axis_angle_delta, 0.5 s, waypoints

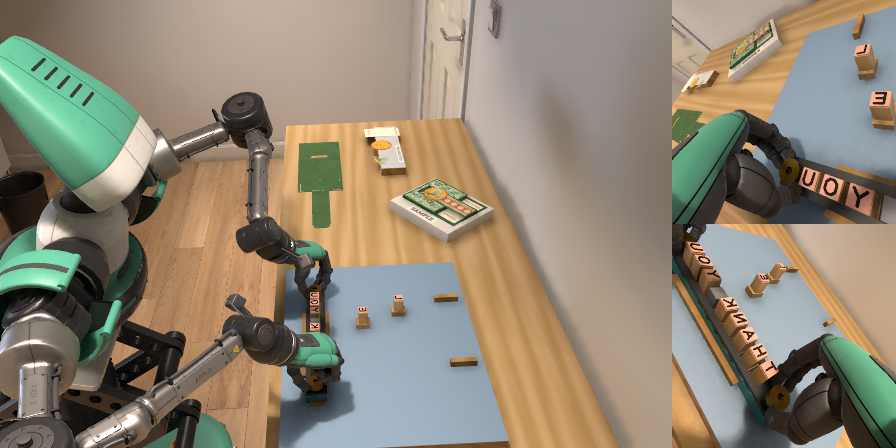R 479 -187 59, 4 3 -100, 87 50 5, 22, tips 15 24 124, 24 61 126, 6 62 125, -10 40 66, -21 40 59. L 479 63 59, 5 3 -100, -71 -71 -5, 22, tips 15 -26 125, 24 -65 126, 6 -62 126, -10 -40 66, -21 -39 59. Base. Camera 510 -934 899, 2 83 -56, 100 -4 -3

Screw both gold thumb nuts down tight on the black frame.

right position: -0.1 0.0 0.0; rotation: 0.00 0.02 -1.00 3.2; gripper: 0.4; thumb: 0.2 2.0 -0.6; index: -0.2 -1.1 -0.4; middle: 0.0 -0.9 -0.4; ring: 0.0 0.0 -0.5; little: 0.1 0.1 -0.4
left position: -0.1 -0.1 0.0; rotation: 0.01 0.02 -1.00 3.3; gripper: 0.4; thumb: 0.3 -2.5 -0.8; index: -0.2 1.3 -0.4; middle: 0.0 0.7 -0.5; ring: 0.0 0.0 -0.5; little: 0.1 -0.1 -0.5
base: 0.0 0.0 0.0
